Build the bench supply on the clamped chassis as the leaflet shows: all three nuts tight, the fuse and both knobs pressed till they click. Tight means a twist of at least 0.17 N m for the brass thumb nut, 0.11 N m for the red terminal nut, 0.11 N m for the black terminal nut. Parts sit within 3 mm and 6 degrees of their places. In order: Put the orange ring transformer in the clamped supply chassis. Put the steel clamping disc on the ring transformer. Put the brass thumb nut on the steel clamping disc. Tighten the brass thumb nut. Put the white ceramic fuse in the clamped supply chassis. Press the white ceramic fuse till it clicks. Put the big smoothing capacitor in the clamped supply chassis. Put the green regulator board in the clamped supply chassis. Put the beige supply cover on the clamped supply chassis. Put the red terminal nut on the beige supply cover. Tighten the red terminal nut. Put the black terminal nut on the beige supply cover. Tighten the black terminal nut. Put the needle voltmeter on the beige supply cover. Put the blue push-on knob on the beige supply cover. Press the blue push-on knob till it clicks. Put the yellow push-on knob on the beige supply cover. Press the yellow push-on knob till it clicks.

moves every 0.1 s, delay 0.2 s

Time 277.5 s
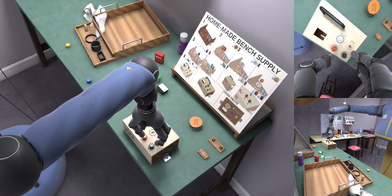C554 R500753396510599499593490465045t500466677i515533678m485533678e430637315

R502487536499489480500e500506499
R503490540498487479500e504510503
R503493542498486479500e505511504
R504495546497484480500e510508511
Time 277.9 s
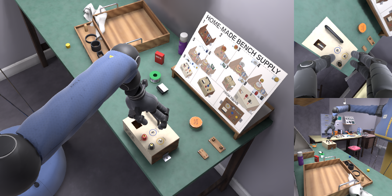C554 R503748410536593500592465481045t500466677i515533678m485533678e431637316

R505495549496483482500e514506517
R506496553495481488500e518505523
R507495554494480496500e521501529
R508494554493481504500e525493539
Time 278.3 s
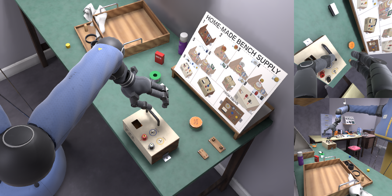C554 R506746430556583507582444505045t500465677i515533678m485533678e438639325

R509495553492481511500e526490545
R509495551491482516500e527486553
R509497546491484518500
R509500545492486519500
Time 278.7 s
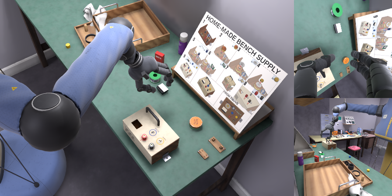C554 R511745452542590510584457534045t500465677i515533678m485533678e449634344

R508507543492487519500e524498567
R507518537493489518500e521498569
R505527529494491515500e517507562
R503537516496494510500e511520539
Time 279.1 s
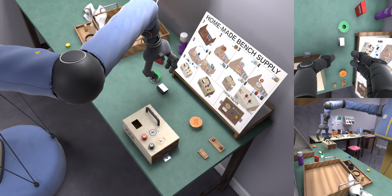C554 R514749470514599505583486553045t500466677i515533678m485533678e459631372

R500544505498497505500e507527521
R499543500500499501500
R499535500
R499525500
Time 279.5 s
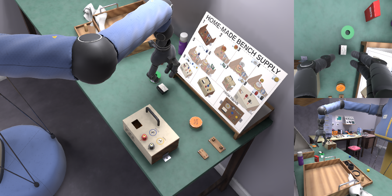C554 R515764474503600502581496559045t500465677i515533678m485533678e462637383

R498515501
R498506501
hold
hold
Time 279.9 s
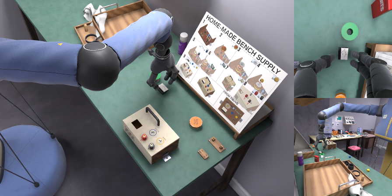C554 R515774474503600503581496559045t500465677i515533678m485533678e463645384

hold
R499499501
R499500501
R500506501
R501513501
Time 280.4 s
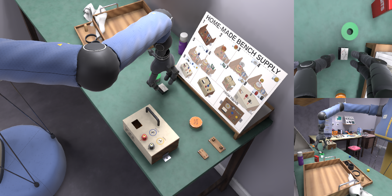C554 R515774474504600503581495559045t500465677i515533678m485533678e463645384

R501515501
R500512501
R499508501
R498505501
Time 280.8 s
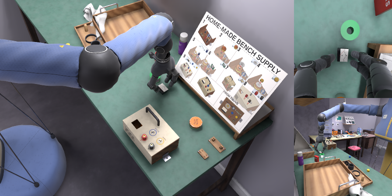C554 R516780474504600503581496559045t500466677i515533678m485533678e464649386

R498502501
hold
hold
Rt500504500i500495500m500496500
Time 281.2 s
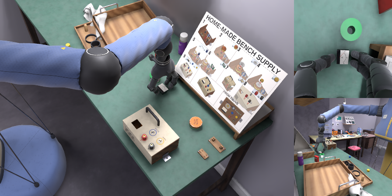C554 R515782474504600503581495559045t500466677i515533678m485533678e464651386

Rt500505500m500495500
Rt500505500i500494500
Rt500505500i500494500m500495500
Rt500505500m500495500
Rt500501500i500499500m500499500
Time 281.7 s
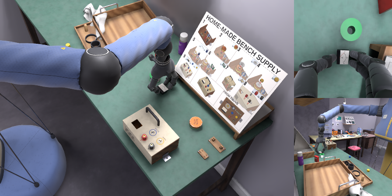C554 R515782474504600503581495559035t500470677i515528678m485528678e464651386

Rt500504498i500497498m500498499
Rt500507498i500495498m500496499
Rt500508497i500493498m500495498
hold
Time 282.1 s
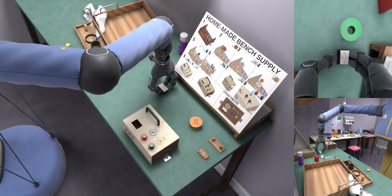C554 R515782474504600503581495559033t500472676i515526678m485527678e464651386

Rt500508498m500494499
hold
hold
R499494500
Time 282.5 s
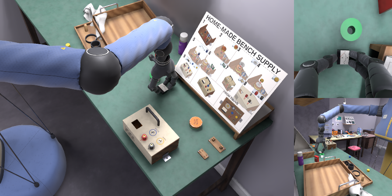C554 R515782474504600503581495559032t500472676i515526678m485527678e464651386

R499489500
R499479501
R498470501
R498463500500500498500e498480493
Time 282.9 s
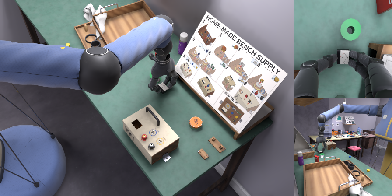C554 R515780474504600503581495559032t500472676i515526678m485527678e464650385

R497462497501500496500e496478486
R494463491502500493500
R488466482503500489500
R483469470504500484500
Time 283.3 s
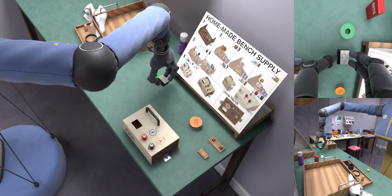C554 R515765473508600504581491559032t500472676i515526678m485527678e462641381

R478472460505500481500e477489432
R474478454504501482500e474493433
R473482453502501487500e474496442
R474487453499500495500e475497451
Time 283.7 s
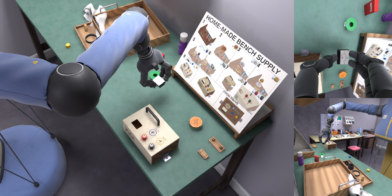C554 R508753459532594509576469557032t500472676i515526678m485527678e455634358

R476487453496500503500e477493460
R477489453495501511500e480491469
R478491453494501518500
R480497456495500520500
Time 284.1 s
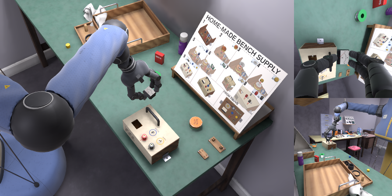C554 R496747436534594507575468558032t500472676i515526678m485527678e442630333

R483504463496500519500
R487514472497500516500
R492521482498500512500
R496525491498500508500e506510506
